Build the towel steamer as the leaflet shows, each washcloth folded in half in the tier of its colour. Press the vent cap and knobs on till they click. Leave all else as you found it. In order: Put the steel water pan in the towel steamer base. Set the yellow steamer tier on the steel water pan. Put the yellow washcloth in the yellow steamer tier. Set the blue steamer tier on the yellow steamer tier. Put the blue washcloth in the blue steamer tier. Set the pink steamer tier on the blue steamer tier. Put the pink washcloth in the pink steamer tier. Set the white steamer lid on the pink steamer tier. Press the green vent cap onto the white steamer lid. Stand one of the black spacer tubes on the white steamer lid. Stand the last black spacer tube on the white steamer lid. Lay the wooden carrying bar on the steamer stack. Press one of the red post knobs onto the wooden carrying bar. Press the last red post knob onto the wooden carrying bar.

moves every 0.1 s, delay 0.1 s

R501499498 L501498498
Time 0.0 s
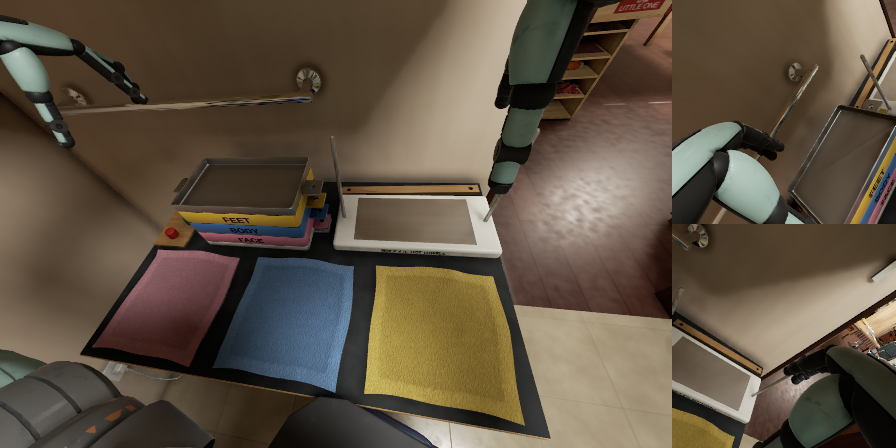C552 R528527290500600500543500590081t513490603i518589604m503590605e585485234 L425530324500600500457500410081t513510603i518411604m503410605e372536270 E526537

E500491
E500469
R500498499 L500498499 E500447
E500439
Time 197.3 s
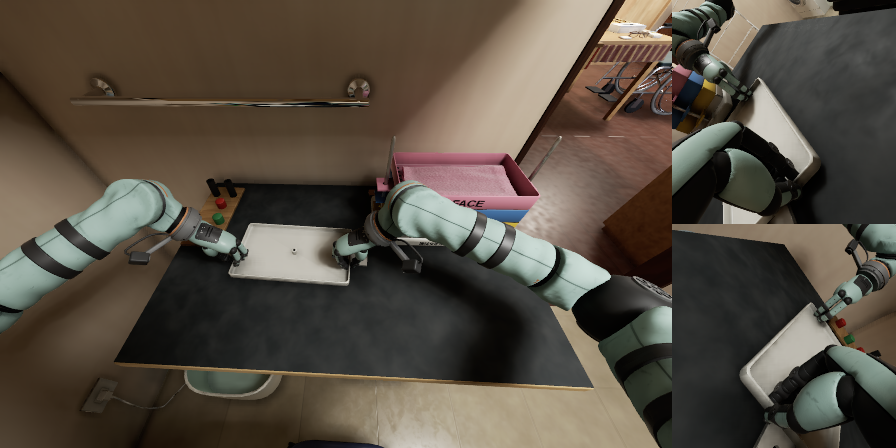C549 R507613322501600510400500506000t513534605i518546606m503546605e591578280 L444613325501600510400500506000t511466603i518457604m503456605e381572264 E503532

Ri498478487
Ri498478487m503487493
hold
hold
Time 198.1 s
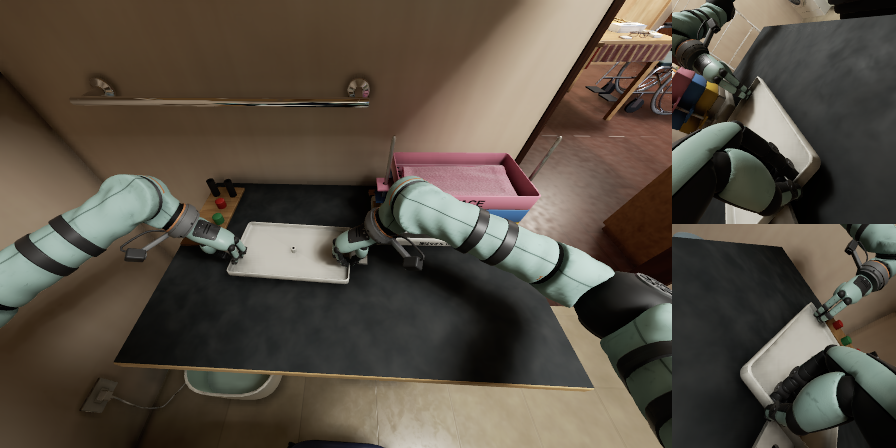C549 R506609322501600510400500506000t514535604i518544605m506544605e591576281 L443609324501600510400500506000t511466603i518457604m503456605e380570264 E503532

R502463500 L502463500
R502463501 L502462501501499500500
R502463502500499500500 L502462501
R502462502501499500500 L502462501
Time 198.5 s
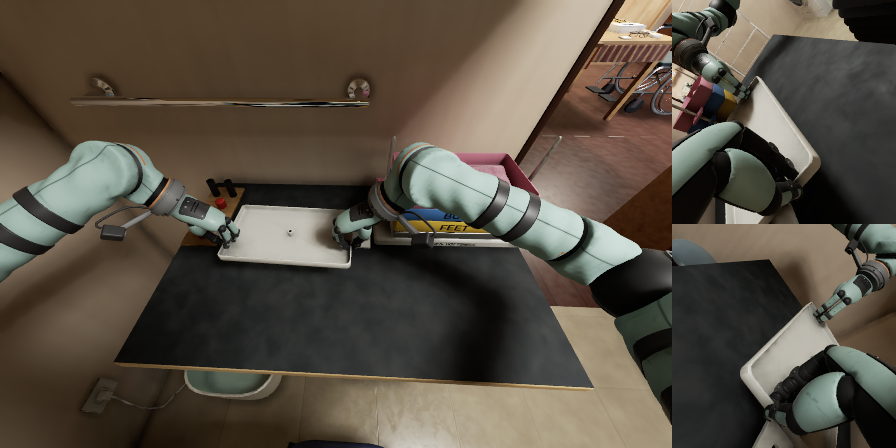C549 R507594322501599511400500506000t514535604i518544605m506544605e592566284 L444594325500599511400499506000t512466604i518457604m504456605e379562266 E503532

R502462501e497482505 L502463501
R502463501 L502463500501500500500
R502463501 L502463500
R502463501501500500500 L502463501
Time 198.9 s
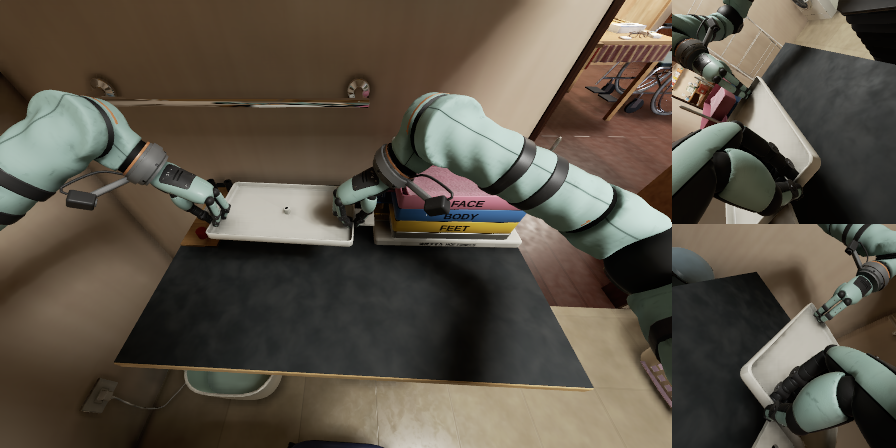C549 R507579324501599512400500505000t514535604i518544605m506544605e591557286 L445579326500599512400499506000t512466604i518457604m504456605e380554268 E503532

R502463501 L502463501501499500500
R502463501 L502463500
R503462501501500500500 L503462500
R506464502i498479488m498486492 L506463501501500500500
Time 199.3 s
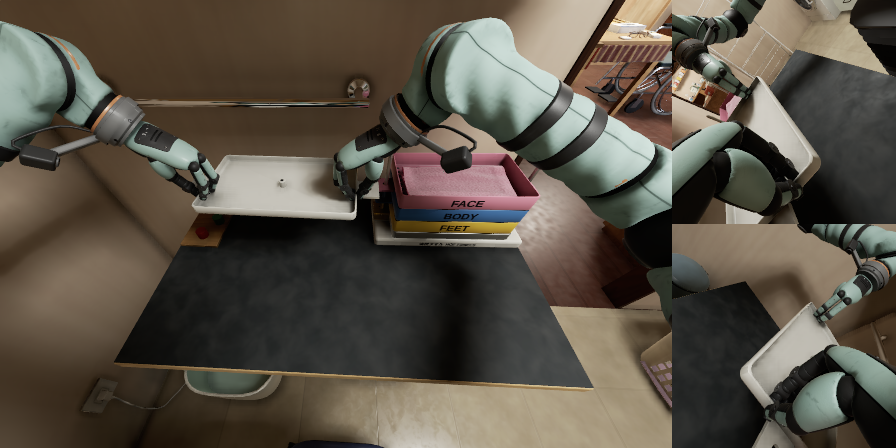C549 R508563325501599512400500505000t514535604i518544605m506544605e590547288 L445563327500599512400499505000t512466604i518457604m504456605e381546271 E503532

R513468503501499500500 L513468503
R521474504 L521474504
R529484506 L529484505501499500500
R534492507m500487493 L534492505t506469481m501513492
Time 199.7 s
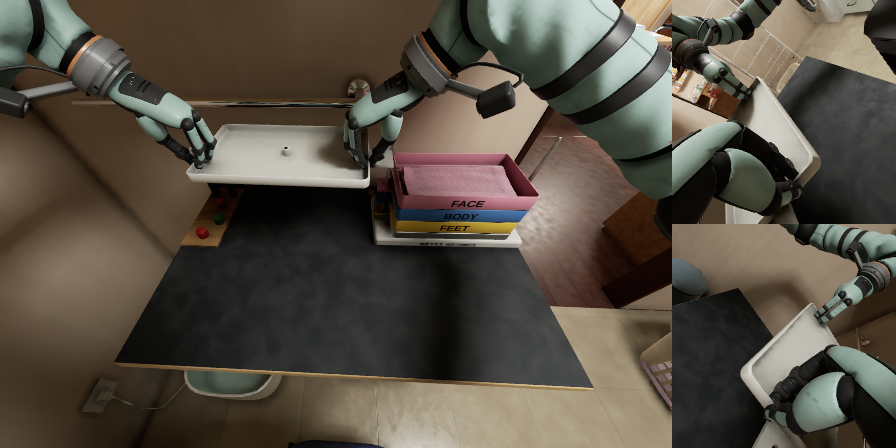C549 R513550326501599514400500504000t514535604i518544605m504544605e591538287 L450550328500599513400499505000t512466604i518457604m504456605e387540277 E503532

R536496506500500500500 L536496505
R536498506 L536498505
R536499506 L536499505
R535498506 L535498506
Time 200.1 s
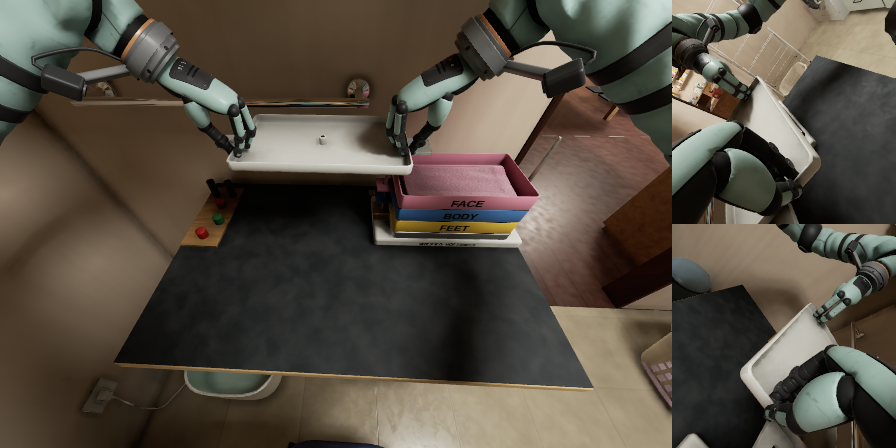C549 R528548330500599514400500504000t514535604i518544605m505544605e599538282 L465548331500599513400499504000t513466604i518457604m503456605e396539285 E503532

R535498506 L535498506501499500500
R535498506500499500500 L535499505
R535499506 L535498505
R535499506 L535498505
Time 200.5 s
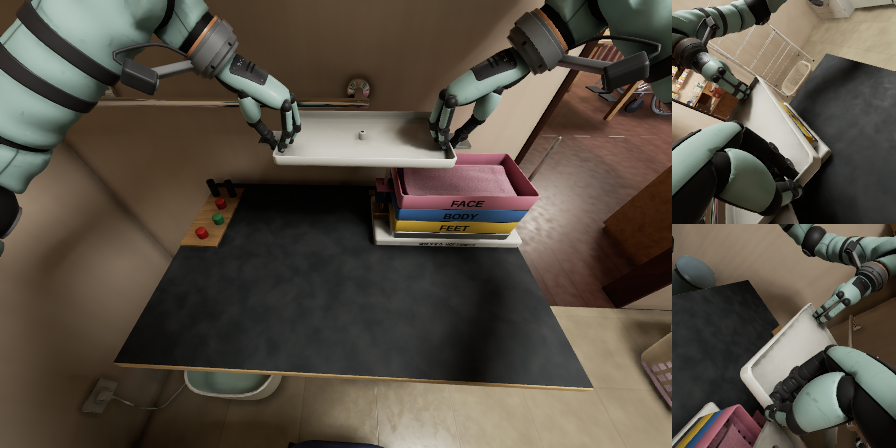C549 R544548333500599513400499503000t514535604i518544605m505544605e605539278 L481548334500599513400499503000t513466604i518457604m503456605e407538292 E503532

R534498506 L534498505
R534498506 L534499505
R534498506500500499500 L534499505501499500500
R534498506 L534498505
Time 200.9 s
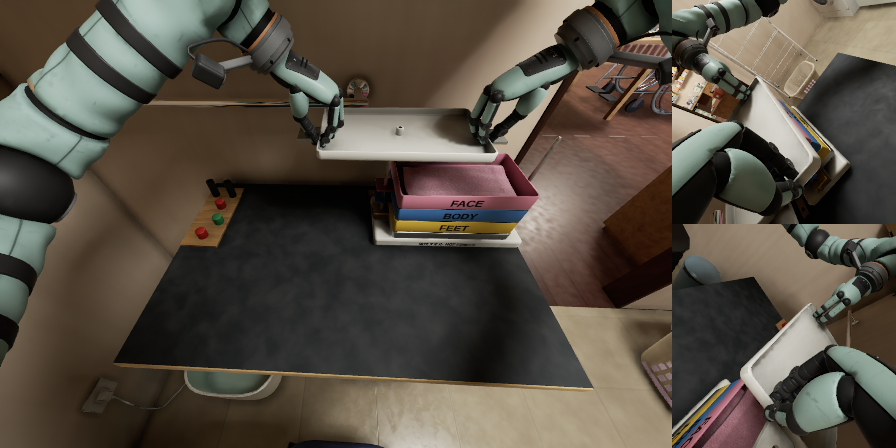C549 R559548336500599513400499503000t514535604i518544605m505544605e609539274 L496548337500599513400499503000t513466604i518457604m503456605e420537297 E503532

R534498506 L534498505
R534498506 L534498506
R534498506501499499500 L534499506501499499500
R534498506 L533499506
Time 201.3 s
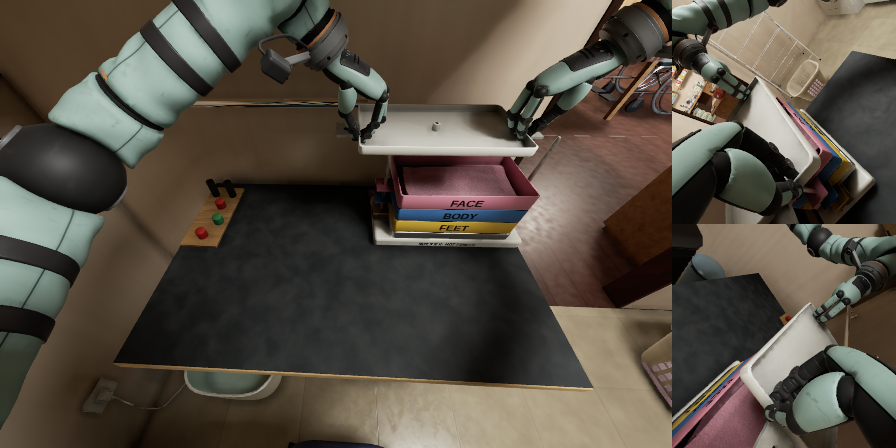C549 R575548339500599513400499502000t514535604i518544605m505544605e610537272 L512548340499599513400499503000t513466604i518457604m503456605e434535300 E503532

R533498507 L533498506
R532498507 L531499507
R525499505 L525499506
R517499503m500486491 L517499504
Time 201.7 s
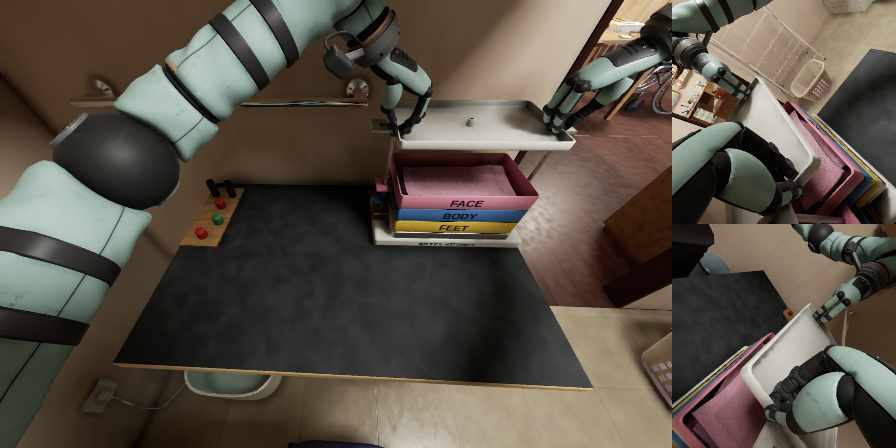C549 R590548343500599514400499501000t514535604i518544605m505544606e608535274 L527548343499599513400499502000t513466603i518457604m503456605e450533300 E503532

R508498501 L508498501
hold
Rt505533479m501488492
hold
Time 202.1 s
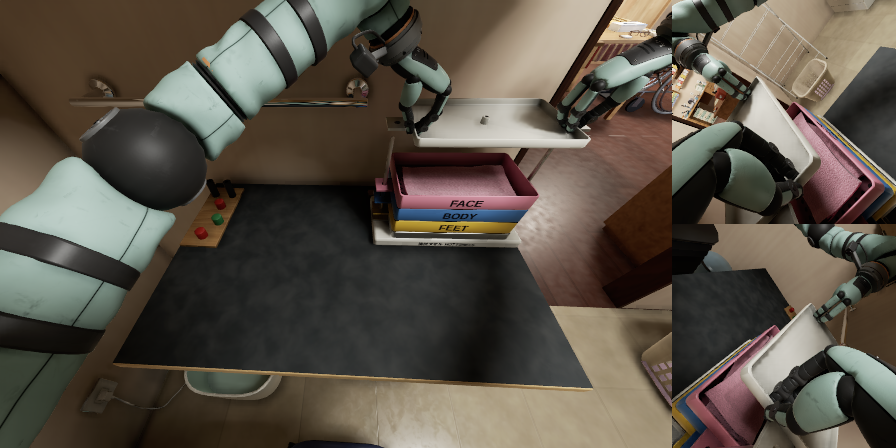C549 R595548344500599514400500501000t514535604i518544605m503544605e606533275 L532548344500599514400499502000t513466604i518457604m503456605e456532298 E503532

hold
hold
R498498498 L497499498
R497498497
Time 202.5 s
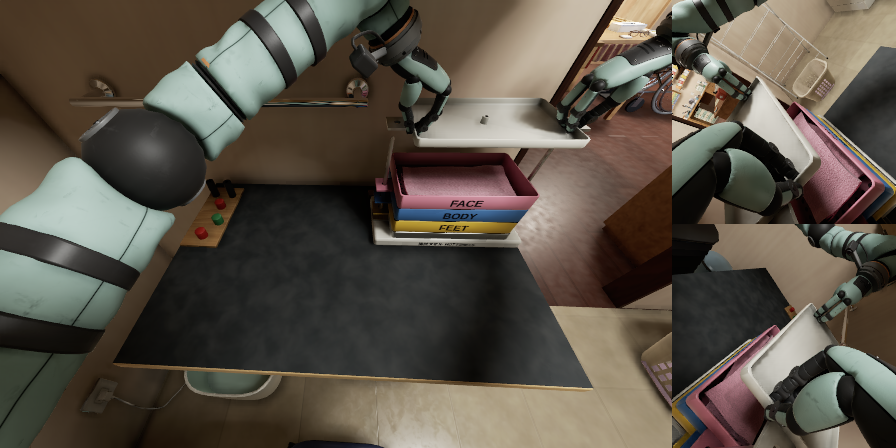C549 R595548344500599514400500501000t514535604i518544605m503544605e606533275 L532548344500599514400499502000t513466603i518457604m503456605e456532298 E503532

hold
hold
hold
R498499498 L498499499
R498501499 L498501499
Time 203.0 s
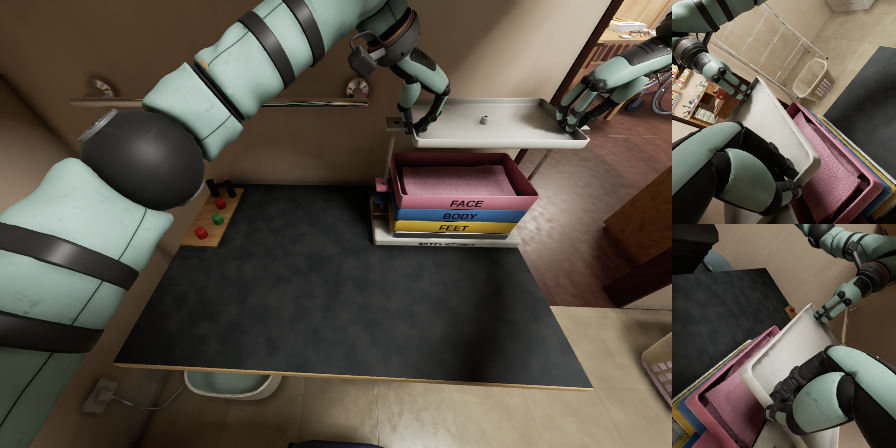C549 R595548344500599514400500502000t514535604i518544605m503544605e607533275 L532549344500599514400499502000t513466603i518457604m503456605e456532299 E503532

R498503499500500500500 L498503498
R498504499 L498504498500499501500
R498503499 L498504498
R498503498 L498503498
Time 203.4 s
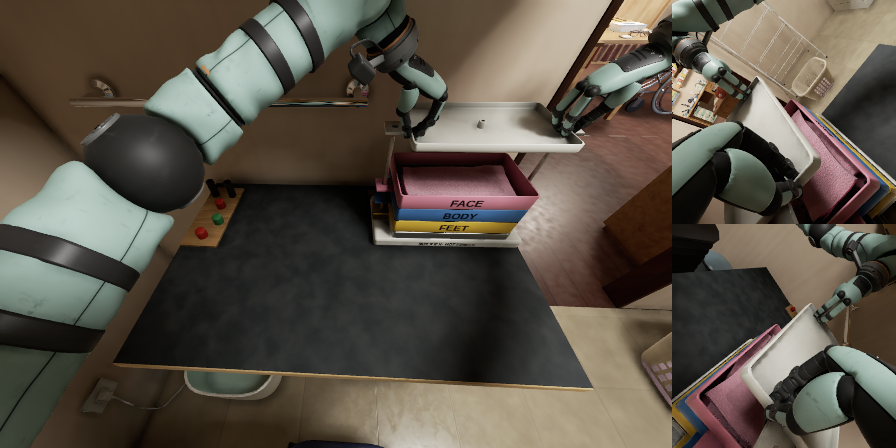C549 R594550344500599514400500501000t514535604i518544605m503544605e607534275 L531551344499599514400499501000t513466604i518457604m503456605e455533299 E503532

R498504498 L498503499
R498504499 L498504499
R498504499 L498504498
R499503498 L498504498
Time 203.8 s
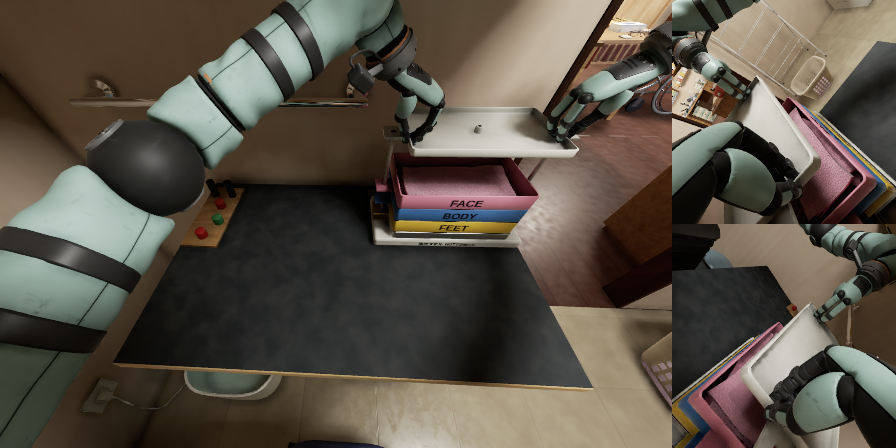C549 R594553345500599514400500501000t514535604i518544605m503544605e607536275 L531553344499599514400499501000t513466604i518457604m503456605e455534299 E503532

R499503498 L499503498
R499504498 L499503498
R499504498 L498504498
R498503498 L498504499
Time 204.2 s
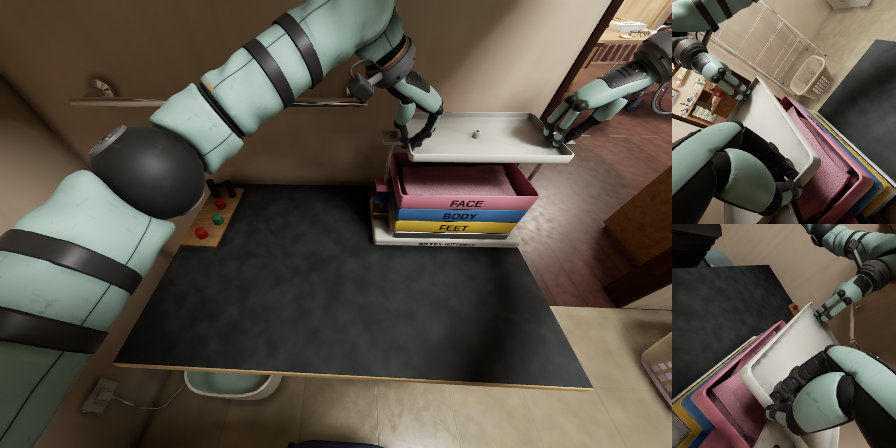C549 R594555344500599514400500501000t514535604i518544605m503544605e608538274 L531555344499599514400499501000t513466604i518457604m503456605e454536299 E503532

R498503498 L498504499
R499504498 L499504498
R499504498 L499504498
R499502498 L499503498t506469482i498518490m502514491
